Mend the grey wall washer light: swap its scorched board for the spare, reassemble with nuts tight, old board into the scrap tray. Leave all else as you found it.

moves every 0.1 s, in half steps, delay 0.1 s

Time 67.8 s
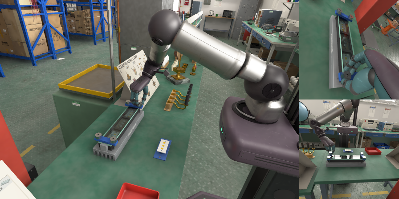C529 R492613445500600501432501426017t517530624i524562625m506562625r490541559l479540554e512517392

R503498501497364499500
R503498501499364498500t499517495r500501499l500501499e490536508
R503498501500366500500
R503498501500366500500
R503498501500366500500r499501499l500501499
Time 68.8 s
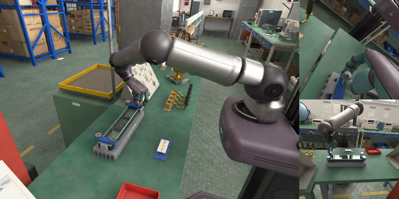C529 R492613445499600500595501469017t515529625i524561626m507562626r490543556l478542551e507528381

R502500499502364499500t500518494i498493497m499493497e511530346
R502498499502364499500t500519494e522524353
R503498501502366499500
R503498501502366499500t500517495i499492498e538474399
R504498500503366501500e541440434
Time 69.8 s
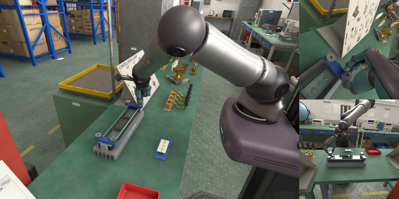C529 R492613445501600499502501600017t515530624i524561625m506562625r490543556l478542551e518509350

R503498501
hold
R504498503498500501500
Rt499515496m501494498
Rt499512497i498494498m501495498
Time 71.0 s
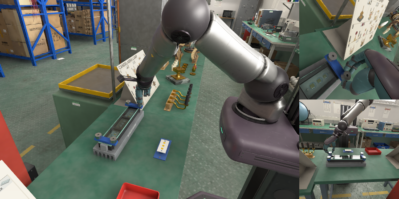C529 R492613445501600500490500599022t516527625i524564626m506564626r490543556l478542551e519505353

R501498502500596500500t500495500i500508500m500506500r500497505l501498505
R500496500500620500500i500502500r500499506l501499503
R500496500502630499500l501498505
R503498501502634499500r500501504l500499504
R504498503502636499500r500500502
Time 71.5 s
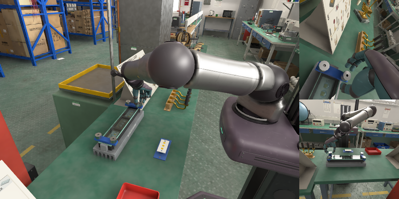C529 R492612445500600499552501586038t516520625i524573625m506573625r490541563l478540556e512531343

R505498502500636500500r500500502
R505498502497636499500l501500501
R504498503497636499500r500499501
R504498503497636499500
R504498503497636499500e500478637
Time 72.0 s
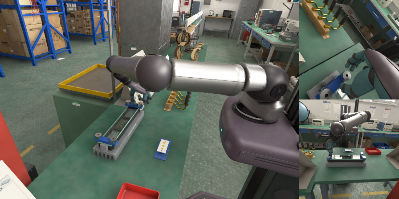C529 R492612445500600501600500503038t516520625i524573625m506573625r490541566l479539559e505540365

R504498503498636501500e515440638
R504496503498636501500e530414632
R503494501497636504500e534416611
R502496499497636504500
R500496500499636503500
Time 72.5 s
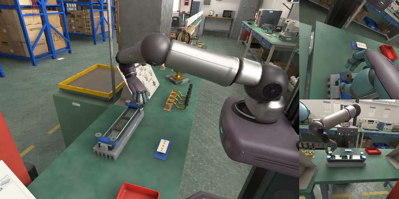C529 R493613445501600501557501418038t516520625i524573625m506573625r490540566l479539559e508529391

R500498500498636501500
R500496500499636503500
R503498501499636503500
R503496501499636503500
R503498501499634503500
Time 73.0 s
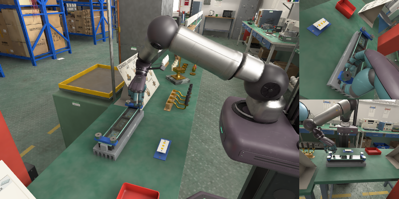C529 R492612445501600500461501408038t516520625i524573625m506573625r490540566l479539559e512519396

R502498499501634502500
R502498499500634500500e512452427
R502498499500634500500
R503500501500634500500
R504500500503636501500e515468391
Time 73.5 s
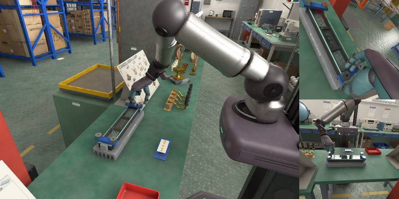C529 R492612445500600499402500482038t516520625i524573625m506573625r490540566l479539559e515508385

R504500500502636499500
R503500498502618499500
R503500498503578501500e516486438
hold
hold
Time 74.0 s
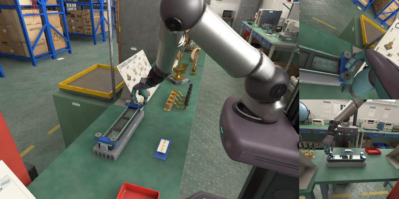C529 R492613445500600499425500566038t516520625i524573625m506573625r490540566l479539559e519501366

hold
hold
Rt499504500i499497500m500496500
R502498499500498500500t499506500i499496500m500495500
Ri500496500m500495500
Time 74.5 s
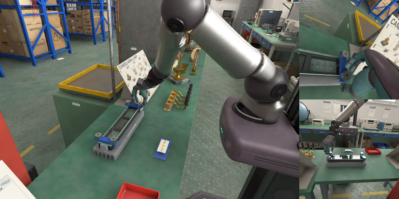C529 R492613445500600500428500569034t515522625i524572625m506571625r490540566l479539559e519502364

R503498501499498498500t500505500i500496500m500495500
Rt500505500i500496500m500495500
R501498502500498500500t500505500i500496500m500495500
Rt500505500i500496500m500495500
R503500501500490500500t500500499i500496500m500495500
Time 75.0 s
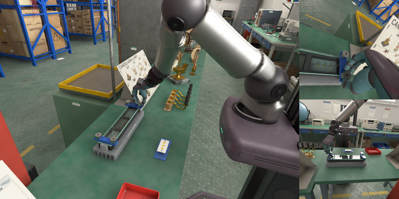C529 R492613445500600500427500568021t515529625i524565625m506564626r490540566l479539559e520501364

R503500501500456500500t500500499i500496500m500500499e486516524
R503500501500416500500t500503499i500501500m500498499
R503500501500388500500t501510498i500498499m500496498r500500499
R503498501498378501500t501517496i499495498m500492497r500500497l500500497e481530597
R503498501498374501500t501520494i499492497m500491496
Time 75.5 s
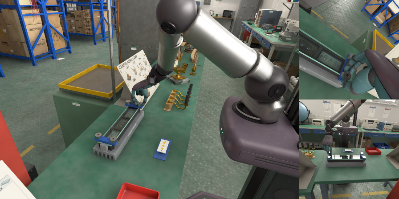C529 R492613445501600501407501536019t515529624i524564625m506563625r490540566l479539559e517504372

R503498501498374501500i499493498m500491497r500500497l501500497
R503498501498372501500r500500497l501501498
R503498501498372501500l501501498e487550576
R504498500497370499500r500500497l500500498
R503498498497368499500r500500497l500500498
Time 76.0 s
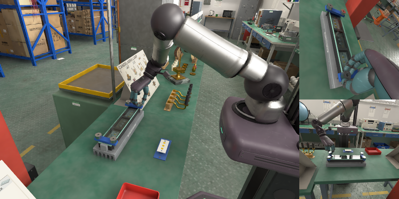C529 R492613445500600501421501438017t516531624i524563625m506562626r490540561l479540555e514512390

R503498498497366499500
R504498500497364499500r500501498l500501498
R504498500499364498500
R504498500500364500500
R503498501500364500500r500501499l500501499
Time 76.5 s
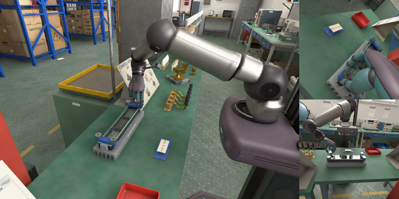C529 R492613445500600500510501400017t515531624i524562625m506562626r490540558l479541552e511522397

R503498501500362500500
R503498501501362497500
R503498501501362497500t502515496i499495499m499492497r499501499
R503498501501364497500t502514496i499496499
R504500500499364498500t502516496i499495499e493514371
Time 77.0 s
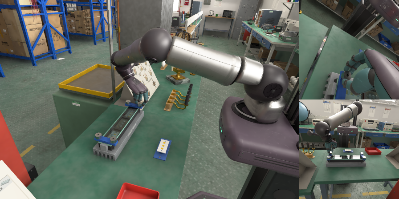C529 R492613445499600500590501456017t515530624i524562625m506562626r490542557l478542551e507528386

R504500500500362500500t502518494i499494498m500492496r500501499e496532349
R502500499502362499500t501514496i499496498m501494497l500500499e508536340
R502498499502362499500t501516496r500501499e520530350
R503498501502362499500t500517495i499495499m500493498e532504368
R503498501502362499500t500519494i499493498m500492497
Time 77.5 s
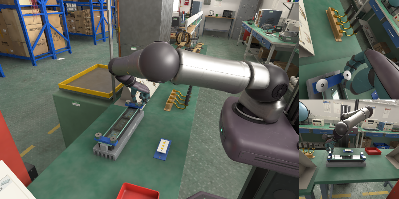C529 R492613445500600499585501553017t516530625i523563625m506562625r490543556l478542551e508531357

R504498503503362501500
R504500503503362501500m500491496
R504500503501370502500
R503498501503408501500
R503498501504452503500
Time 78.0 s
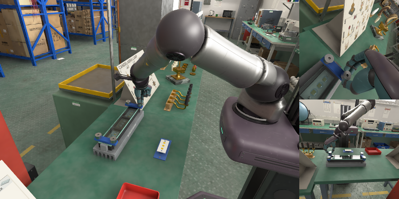C529 R492613445501600498502502600017t515530625i524562625m507562625r490543556l478542550e517513348

hold
hold
Rt500516495i499495498m499493497
Rt500513496i499496499m499494498
Rt500507499i500498500m500497499
R503498501t501500500i500499500m501500500
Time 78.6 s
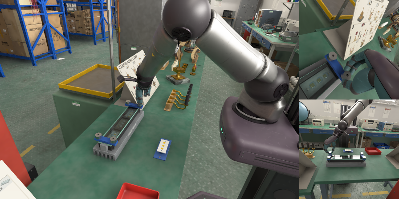C529 R492612445500600500489500599019t515529625i524563625m506563626r490543556l478542550e520504354

Rt500498500i500502500m501502500
R501496502500502500500t500496500i500504500m500504500
R503498501498526501500t500491500i500510500m500511500r500499502l500499501
R501498502498566501500t500491499m500510499r500498506l501498505
R500498500500602500500t500495499i500505500m500506499r500499504l500499504
R499496498502624499500t500499500m500501500r500497504l501498504e456648465
R502496499502632499500r500499505l501499504
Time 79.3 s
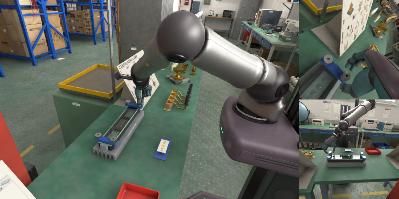C529 R493612445500600499519501598038t515520624i524573625m507573625r490541560l478540554e516518345

R504498503500636500500l501499504
R505498504499636498500l500501503
R504498503499636498500r500500502l500500502
R504498500499636498500r500500501l500500501
R504498500497636499500
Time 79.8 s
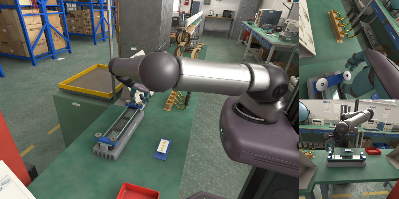C529 R492612445499600500592500538037t515521625i524573625m507573625r490540565l478539559e507536356

R505498502498636501500
R505498504498636501500e500486632
R504498503498636501500e516446633
R504496503497636502500e528428624
R503496501497636504500e536418606
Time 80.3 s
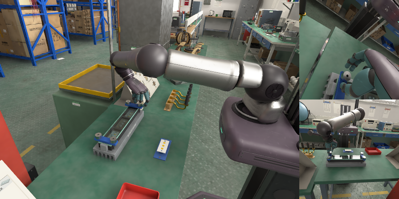C529 R493612445500600502582501443037t515521625i524573625m507573625r490540566l479539559e505536382

R502496499497636504500
R499496498498636501500
R500496500498636501500
R500496500499636503500
R501496502499636503500
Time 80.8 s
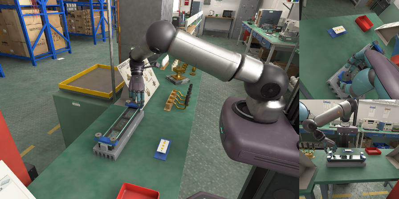C529 R492612445501600501497501400037t515521625i524573625m507573625r490540566l479539559e511522397

R503498501499636503500
R502498499499636503500
R502498499501634502500
R503498501500634500500
R504500500500634500500
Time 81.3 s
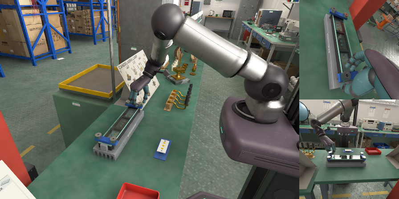C529 R492612445500600500414500449037t515521625i524573625m507573625r490540566l479539559e515510391

R504500500500636500500e514462401
R503500498502636499500
R503500498502634499500
R503500498503610501500
R504498500503568501500
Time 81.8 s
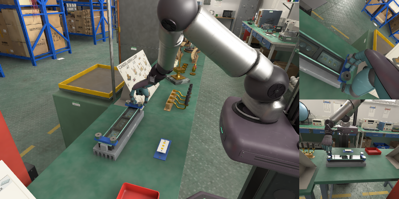C529 R492613445500600499410501545037t515521625i524573625m507573625r490540566l479539559e518502371

hold
hold
hold
R502500499502500499500
hold
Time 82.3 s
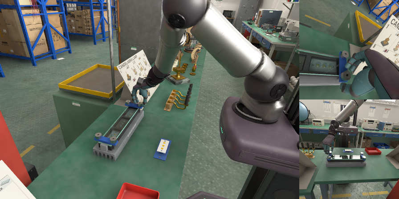C529 R492612445500600500428500569037t515521625i524573625m507573625r490540566l479539559e520500366

hold
Rt500506500i500496500m500495500
R501498502500498500500
Rt500506500i500496501m500494500e497506499
Rt500505500i500496501m500494500
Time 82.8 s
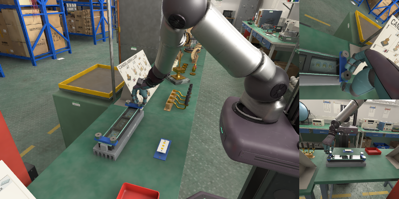C529 R492613445500600500428500569030t515525625i524570625m507569626r490540566l479539559e520500365

R503500501500498500500t500505500i500495500m500494500
Rt500505500i500493500m500494500
Rt500500499i500493500m500494500
R503500501500492500500i500494499m500499499
R503500501500456500500t500509498i499497499m499496498
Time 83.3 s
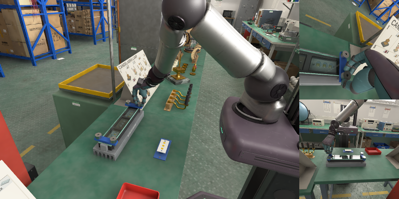C529 R492612445500600500427500568020t515528625i524563626m507563626r490540566l479539559e520501365

R504500500500418500500t501516496i498495498m499494497r500500498l501501498
R504498500498390501500t501521494i498493497m499491496r500500497e478526583
R503498501498378501500i499492497l501500497
R503498501498374501500r500500497l500500498
R503498501498374501500r500500497l500500498
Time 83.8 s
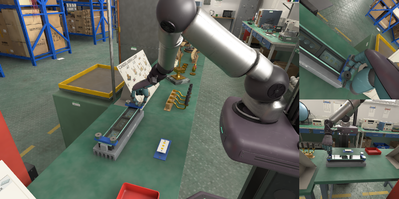C529 R492613445501600501402501519017t516530624i524562625m505562625r490540563l479540557e517504376

R503498501498374501500l500500498e487544585
R503498501498374501500r500500497l501501498
R503498501498370501500
R503498501497368499500r500501497l500501498
R503498501499364498500
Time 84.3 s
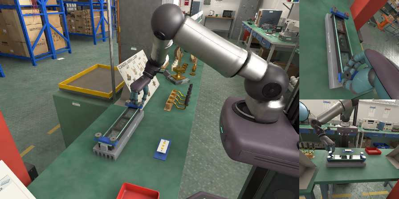C529 R492613445500600501426501432016t516531624i524562625m505562625r490540559l479540554e514513393

R504498500499364498500t499518495i498492497l500500498
R504498500500362500500
R504498500497364499500t499517495r500501499l500501498
R502498499499362498500
R502498499499364498500
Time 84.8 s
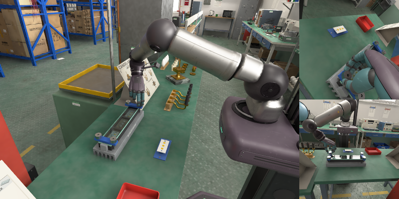C529 R492613445499600501519501402016t515531625i524562625m505562625r490541557l479541552e511523397

R502498499500362500500t501518494r499501499
R502498499500362500500
R502496499501362497500e489502397
R502496499501362497500e491514372
R503498498501362497500e496536344
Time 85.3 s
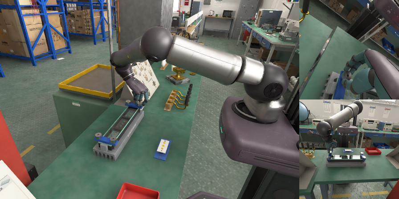C529 R492613445499600500593501464016t515530625i524562625m505562625r490542556l478542551e507526383

R503496498502362499500e506540337
R504494500502362499500e520530342
R503494501503362501500
R503494501503362501500e540476391
R503494501501362502500e543442426
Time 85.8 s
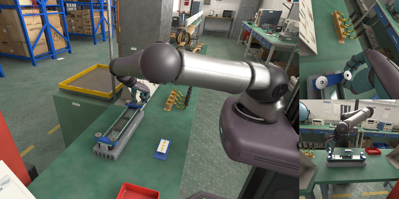C529 R492612445500600499579501561016t515531624i524562625m505562625r490542556l478542551e509531352

R504494503503366501500
R505496502503374501500
R505494502504408503500
R504494500504448503500
hold
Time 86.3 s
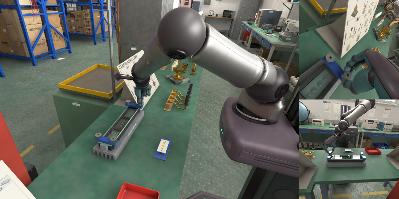C529 R492612445501600498498502600016t515531624i524562625m505562625r490542556l478542551e518510349

hold
hold
hold
R504488503
R503476501t499517494m501492497r500501500
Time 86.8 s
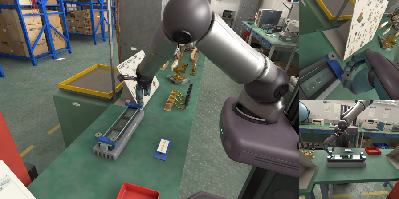C529 R492612445501600500489500599016t515531624i524562625m505562625r490542556l478542551e520505352

R503466501
R504464500500504500500
R512466498500522500500
R525474491500546500500
R537500484500574500500
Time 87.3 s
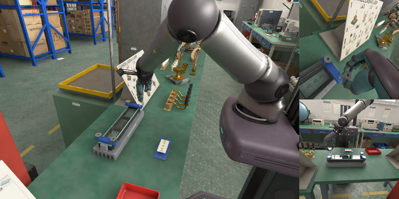C529 R494605445501600500496500600017t514531624i524562625m507563626r490543556l478542551e522504349

R547526478500594500500
R554544477500606500500t502517495m499490496
R556552478500610500500
R555566479500602500500
R549582482500590500500
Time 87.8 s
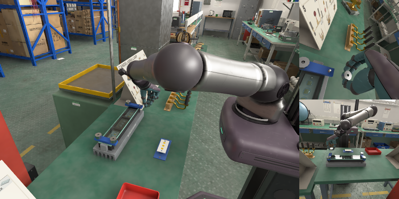C529 R502610440500600500555500584017t514531624i524562625m506563626r490543556l478542551e516527337

R536594487499562498500
R521594493499536498500
R510578497
R504558500
R503534501
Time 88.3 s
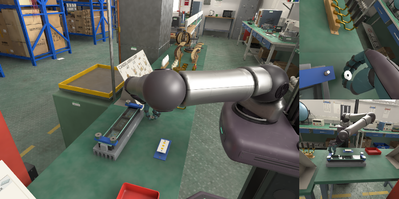C529 R509630437500600500585500552017t514531624i524562625m506563626r490543556l478542551e511543343

hold
hold
hold
Rt502513496i499494498m500493497
R503500501t500504499i500498499m500498499
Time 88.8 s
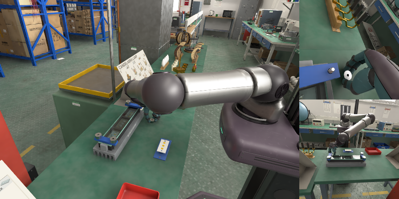C529 R509633437500600500585500552017t514531624i524562625m506563625r490543556l478542551e510545343

Rt500499500i500501500m500501500
R503496501t499497500i500503500m500503500
R503476501t499495500i500505500m500505500
R503448501t500490500i500511500m500511500r500499502l500498504
R501414502500504500500t501492500i500508500m500508500r500498506l500499503
